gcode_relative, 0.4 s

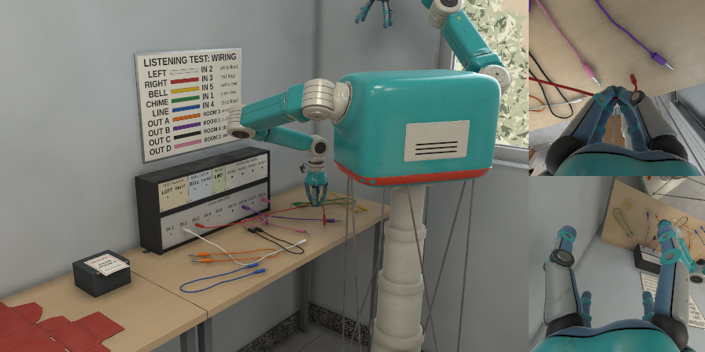R 481 -90 1487, 14 10 -98, -17 98 7, 126, tips 0 -73 123, 72 0 123, 0 72 123, -72 0 123. L 318 180 862, 1 -1 -100, 86 -51 1, 0, tips 0 5 125, 5 0 126, 0 -5 123, -6 0 124. Base. Camera -1316 776 1485, 93 -23 -29, -24 -97 -1

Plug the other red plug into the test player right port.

T2 G91 G1 X4.5 Y28.3 Z-21.6 A0.0 B0.1 C-1.8 S0.0
